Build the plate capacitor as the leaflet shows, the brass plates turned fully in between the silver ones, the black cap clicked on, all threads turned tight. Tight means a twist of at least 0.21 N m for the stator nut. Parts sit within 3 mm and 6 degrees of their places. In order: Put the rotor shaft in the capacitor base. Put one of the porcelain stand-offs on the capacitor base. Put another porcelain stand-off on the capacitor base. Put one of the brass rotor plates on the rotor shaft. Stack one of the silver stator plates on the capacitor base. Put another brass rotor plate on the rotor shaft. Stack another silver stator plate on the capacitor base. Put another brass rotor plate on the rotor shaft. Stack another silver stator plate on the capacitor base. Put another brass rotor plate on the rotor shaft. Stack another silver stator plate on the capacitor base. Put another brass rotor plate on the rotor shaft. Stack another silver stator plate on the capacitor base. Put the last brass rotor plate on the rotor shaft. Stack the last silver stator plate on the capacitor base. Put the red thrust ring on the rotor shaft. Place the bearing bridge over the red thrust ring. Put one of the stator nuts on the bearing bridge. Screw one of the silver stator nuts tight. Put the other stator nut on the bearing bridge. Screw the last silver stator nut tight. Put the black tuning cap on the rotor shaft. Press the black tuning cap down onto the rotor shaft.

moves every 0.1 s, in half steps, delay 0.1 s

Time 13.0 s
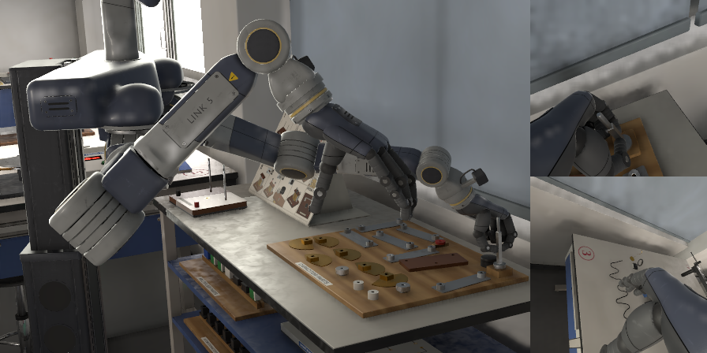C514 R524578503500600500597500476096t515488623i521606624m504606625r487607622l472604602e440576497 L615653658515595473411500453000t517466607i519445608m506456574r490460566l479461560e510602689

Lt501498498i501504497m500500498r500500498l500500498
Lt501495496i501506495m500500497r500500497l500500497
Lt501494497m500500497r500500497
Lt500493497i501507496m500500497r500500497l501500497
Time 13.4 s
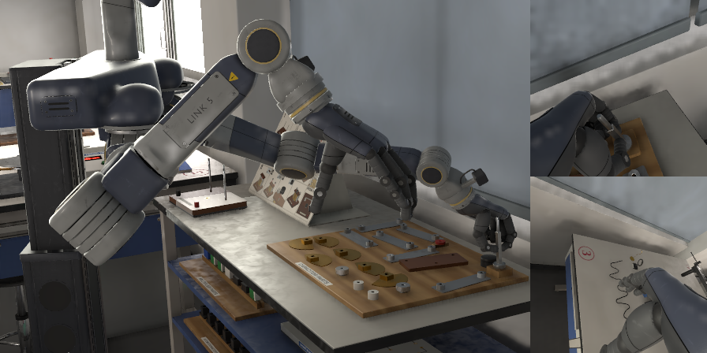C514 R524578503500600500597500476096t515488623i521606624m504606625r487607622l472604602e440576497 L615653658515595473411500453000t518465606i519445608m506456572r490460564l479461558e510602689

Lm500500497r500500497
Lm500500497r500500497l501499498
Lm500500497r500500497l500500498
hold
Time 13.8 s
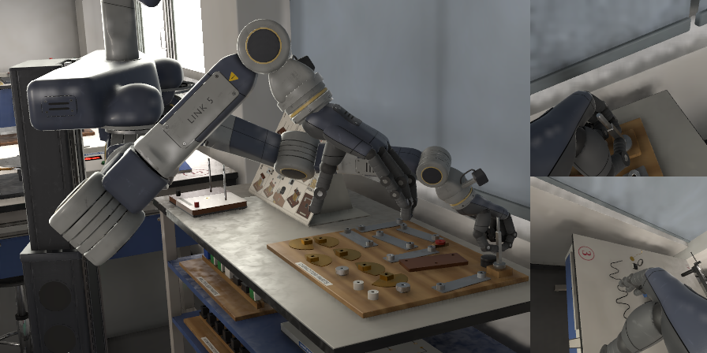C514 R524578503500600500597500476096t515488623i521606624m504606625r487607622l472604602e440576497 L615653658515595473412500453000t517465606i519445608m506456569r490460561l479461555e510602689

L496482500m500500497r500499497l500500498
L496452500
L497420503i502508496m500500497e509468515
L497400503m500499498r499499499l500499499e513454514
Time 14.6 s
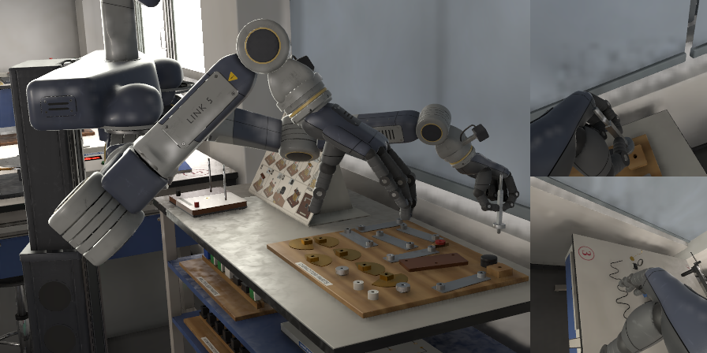C514 R524578503500600500597500476096t515488623i521606624m504606625r487607622l472604602e440576497 L615628657515595473412500453000t517465606i520446608m507455563r490459557l479460552e512592693

hold
hold
B499500501
B495504511
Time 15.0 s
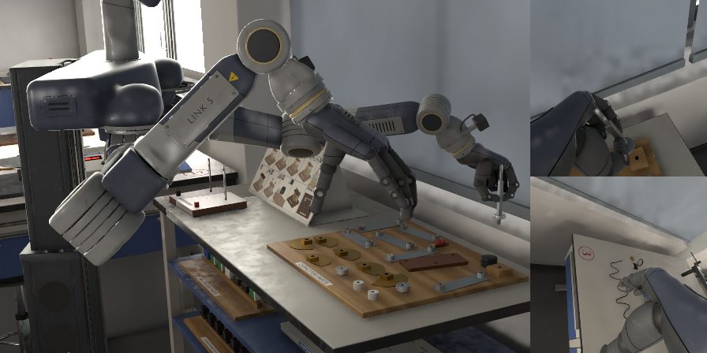C514 R524578503500600500597500476096t515488623i521606624m504606625r487607622l472604602e440576497 L615625658515595473412500453000t517465606i520446608m506455563r490458556l478459551e512590693

B486510528
B477516544
B472519553
B473519552
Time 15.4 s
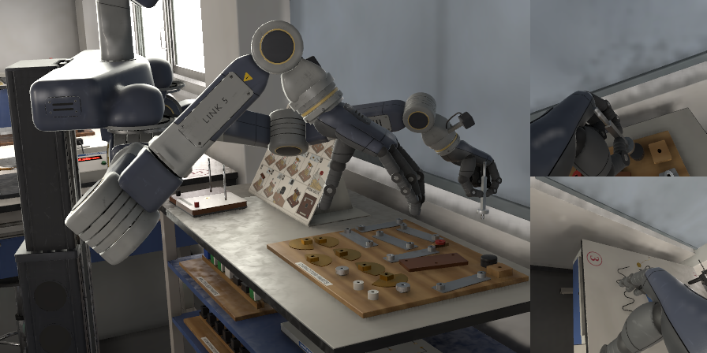C514 R529579514500600501599501483096t515488623i521606624m504606625r487607622l472604602e443576502 L607626675516595474415500447000t517465606i520446608m506455563r490458556l478459551e501591704

B479515541
R506506492 B488508524
hold
L509502489
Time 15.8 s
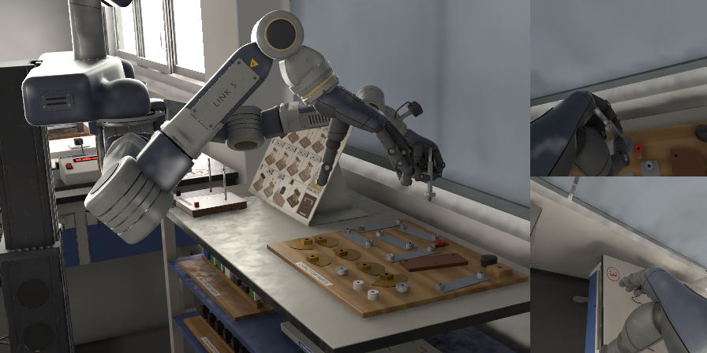C514 R529577536500600499600500496096t515488623i521606624m504606625r487607622l472604602e449576512 L587625706520595475423500437000t517465606i520446608m506455563r490458556l478459551e481590719

hold
Lt502494498i500508495r500499500
hold
hold
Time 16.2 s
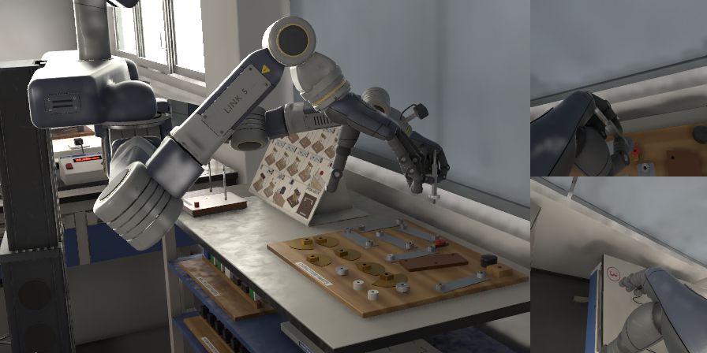C514 R532579534500600500600500496096t515488623i521606624m504606625r487607622l472604602e449576512 L590625703520595476422500437000t517465606i520446608m506455563r490458556l478459551e482590718

hold
hold
hold
hold
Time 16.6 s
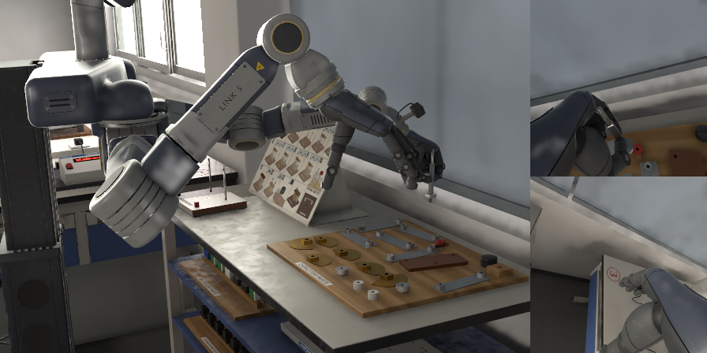C514 R531578535500600500600500496096t515488623i521606624m504606625r487607622l472604602e449576512 L589625704520595476423500437000t518465606i519446608m507455562r490457556l478459551e481590718

L471496522500494500500
L445494546500490500500
L427492564500486500500
L417492571498484499500
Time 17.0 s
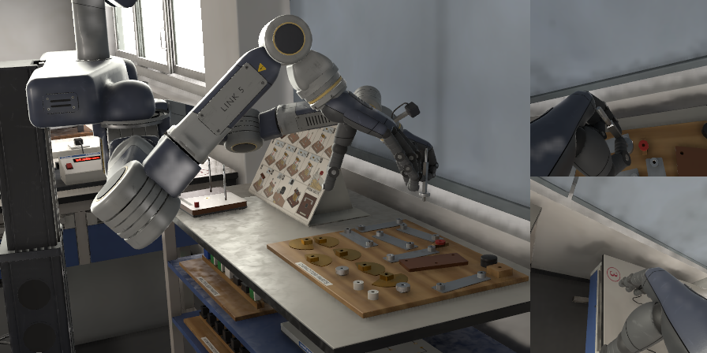C514 R531578534500600500600500496096t515488623i521606624m504606625r487607622l472604602e449576512 L584625709521595477425500434000t519465606i519446608m507455562r490457556l478459551e478593724

L414492572498482499500e437526564
L414492574500482500500e438520558
L412492573499482502500e437522551
L412494573499482502500e435522544
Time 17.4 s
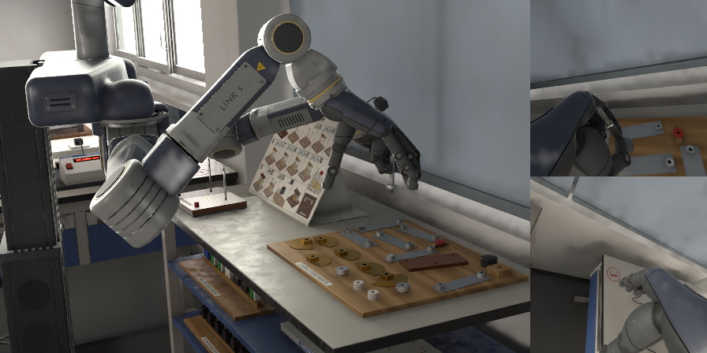C514 R531578535500600500600500496096t515488623i521606624m504606625r487607622l472604602e449576512 L566623724524595480434501425000t519465606i519446608m507455562r490457556l478459551e464599739

L414494574499482502500e433520539
L414494574499482502500e434520532
L412494573500482500500e433520528
L412492573500482500500e431516524
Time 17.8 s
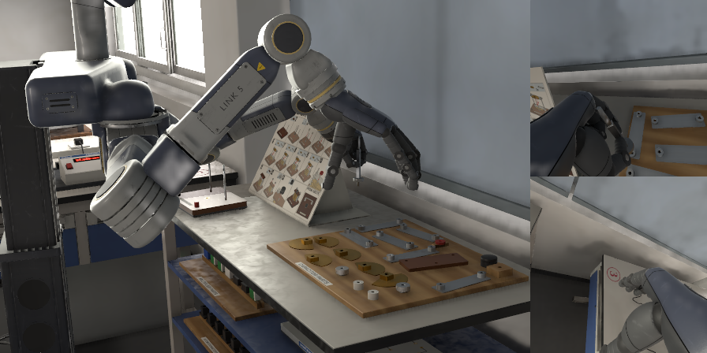C514 R531578535500600500600500496096t515488623i521606624m504606625r487607622l472604602e449576512 L548622740526595483445500416000t519465606i519446608m507455562r490457556l478459551e449605748

L414494574499482502500e432514521
L414494574499482502500e435514515
L414494572499482502500e434514511
L414494572502482501500e433512508
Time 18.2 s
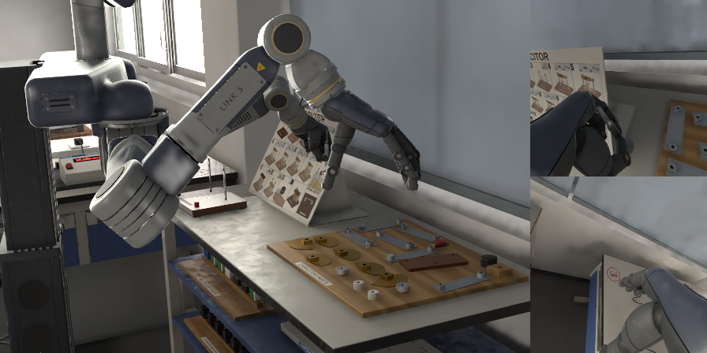C514 R531578535500600500600500496096t515488623i521606624m504606625r487607622l472604602e449576512 L529621756529595487457500409000t519465606i519446608m507455562r490457556l478459551e434609752

L414494572500482500500e437510505
L413494571500482500500e438510502
L414494572500482500500e440508498
L414496572499482502500t500493497e442506497
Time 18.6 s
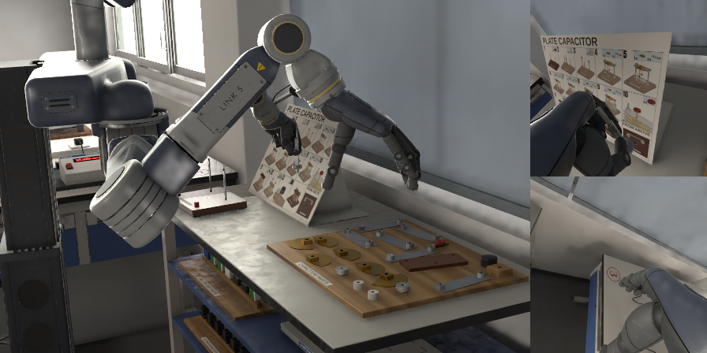C514 R531578535500600500600500496096t515488623i521606624m504606625r487607622l472604602e449576512 L511620773530595491470500404000t519465606i519446608m507455562r490457556l478459551e419611753

L414496572499482502500e446506494
L415496570500482500500e449504493
L415496570500482500500e451502492
L414496572500482500500e456500492
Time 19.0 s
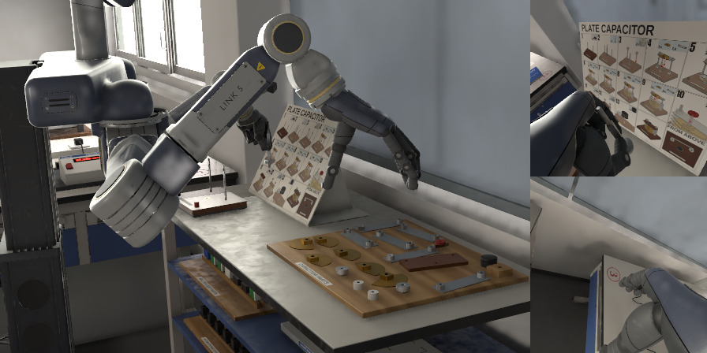C514 R531578535500600500600500496096t515488623i521606624m504606625r487607622l472604602e449576512 L493619789531595495484500401000t518465606i519446608m507455562r490457556l478459551e406613752

L414496572502482501500e458500491
L415498570502482501500e462498492
L415498570500482500500e466494494
L414498572500482500500e470494494
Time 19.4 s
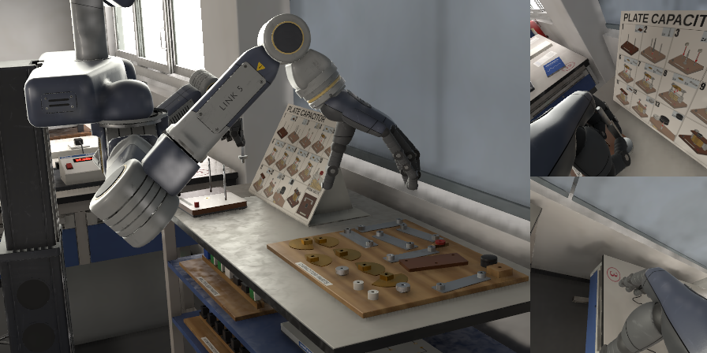C514 R531578535500600500600500496096t515488623i521606624m504606625r487607622l472604602e450576512 L474619805531595499497500400000t518465606i519446608m507455562r490457556l478459551e397613750

L415502570500480500500e474494495
L417512566500478500500e478496495
L429538559502482501500e485512485
L443566547502488501500e506542472
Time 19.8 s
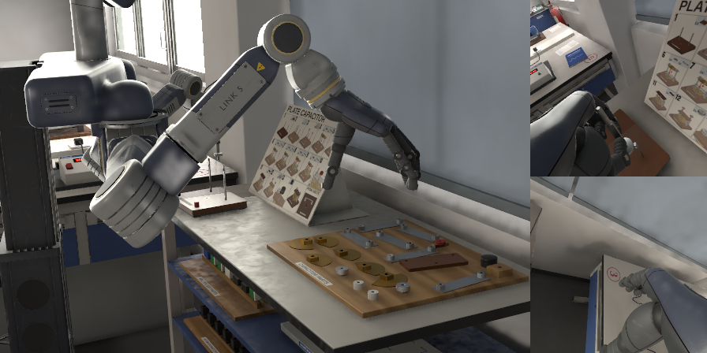C514 R531578535500600500600500496096t515488623i521606624m504606625r487607622l472604602e450576512 L456620821531595503512499401000t518465606i519446608m507455562r490457556l478459551e391612749

L461590531e526566461
L478602516500498500500e525564458
L491592505e526554461
L496572500e523542466
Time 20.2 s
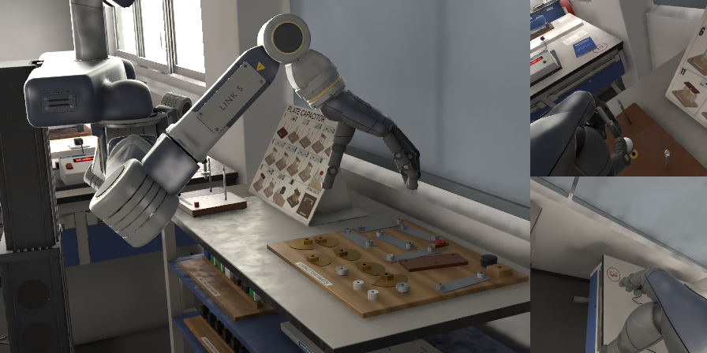C514 R531578535500600500600500496096t515488623i521606624m504606625r487607622l472604602e450576512 L447638829531595505517499402000t518465606i519446608m507455562r490457556l478459551e394622742

L497540497
L499512497
hold
hold
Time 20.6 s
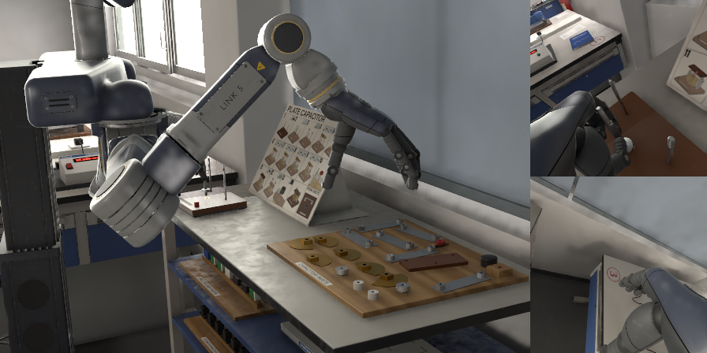C514 R531578535500600500600500496096t515488623i521606624m504606625r487607622l472604602e450576512 L447648829531595505518500402000t518465606i519446608m507455562r490457556l478459551e397628737

Lt499494497
hold
L498498499502500501500
L500500500506502501500
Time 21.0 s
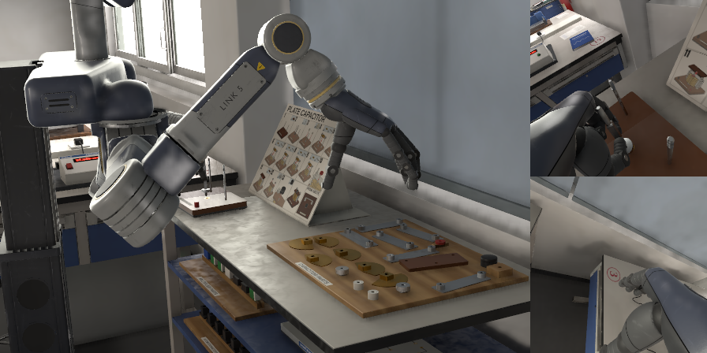C514 R531578535500600500600500496096t515488623i521606624m504606625r487607622l472604602e450576512 L447648829530595506518500402000t517465606i519446608m507455562r490457556l478459551e397628737

L500504500507504499500
L499502502507506499500
L497502501e508510491
L498502499503502499500e515512491
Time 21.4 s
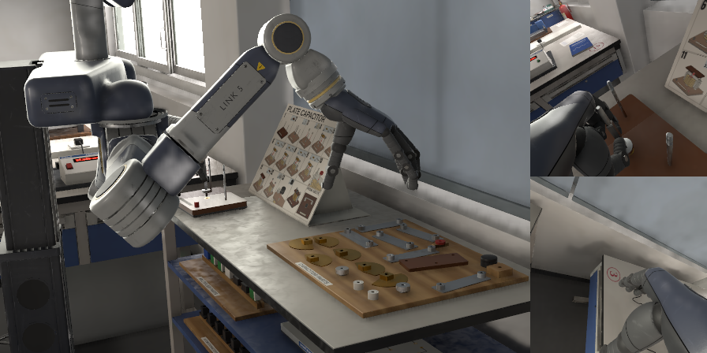C514 R531578535500600500600500496096t515488623i521606624m504606625r487607622l472604602e450576512 L447649830531595509514505401000t517465606i519446608m507455562r490457556l478459551e396629736

L501504498e512510492
L498508499
L498512499
L498514499
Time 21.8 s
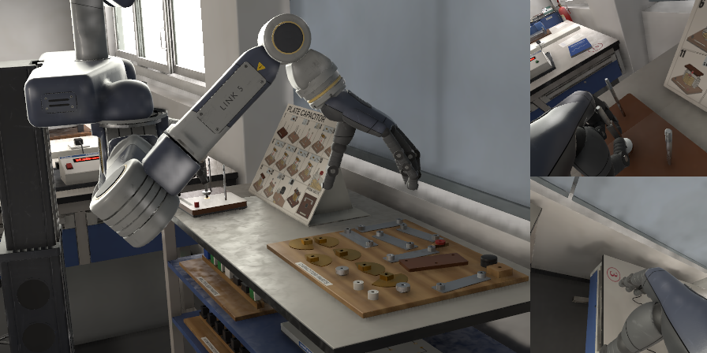C514 R531578535500600500600500496096t515488623i521606624m504606625r487607622l472604602e450576512 L447651830531595510514505401000t517465606i519446608m507455562r490457556l478459551e399631734

L498510499
hold
hold
hold
L498504499
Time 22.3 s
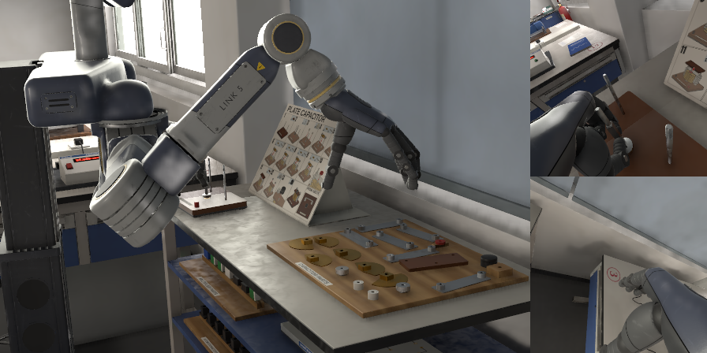C514 R531578535500600500600500496096t515488623i521606624m504606625r487607622l472604602e450576512 L447652830531595510514506401000t517465606i519446608m507455562r490457556l478459551e399632733

L497508501500498500500
L497506501
hold
hold
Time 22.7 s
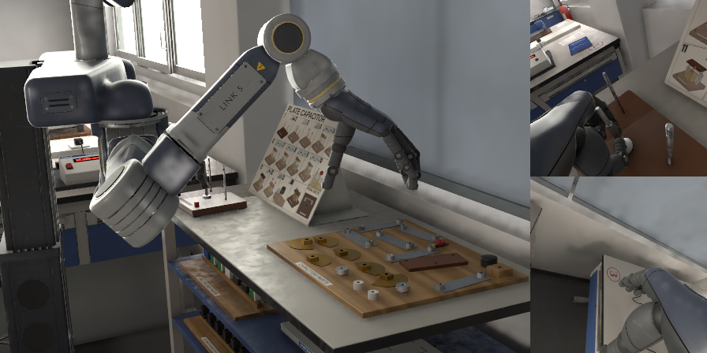C514 R531578535500600500600500496096t515488623i521606624m504606625r487607622l472604602e450576512 L447653830531595510515506401000t517465606i519446608m507455562r490457556l478459551e399632733

L498502499497500501500
hold
hold
Lt501495499i502506496
Lt500498500i500502499
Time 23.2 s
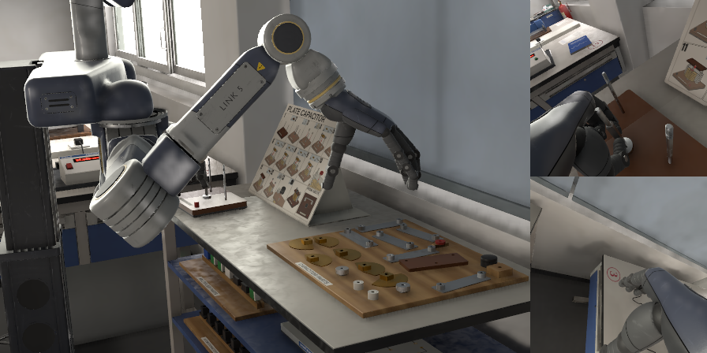C514 R531578535500600500600500496096t515488623i521606624m504606625r487607622l472604602e450576512 L447654830531595509515505401000t517465606i519446608m507455562r490457556l478459551e399632733

L497500501t500501500i500499500
Lt500503500i499498500
Lt500504501i500496500
Lt500505500i499496500
